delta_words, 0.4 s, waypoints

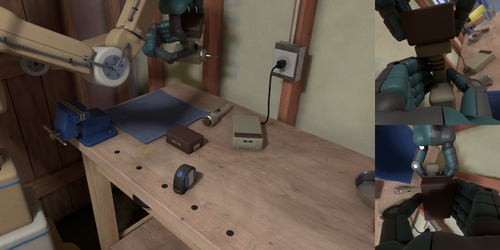R -8 260 1144, 25 76 60, 23 -65 73, 68, tips 0 -49 180, 43 46 183, 14 46 183, -14 46 183, -43 46 183. L -8 353 1215, 96 0 -28, -21 66 -72, 33, tips 0 34 180, 43 -25 183, 14 -25 183, -14 -25 183, -43 -25 183. Camera 621, 0 50 87, 100 1 0

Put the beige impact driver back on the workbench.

R up 1 tipright 1 close 15t500526495i500487498m500487498r500486498l500486498 L tipaway 0 open 3t500501500i500498500m500499500r500499500l500498500
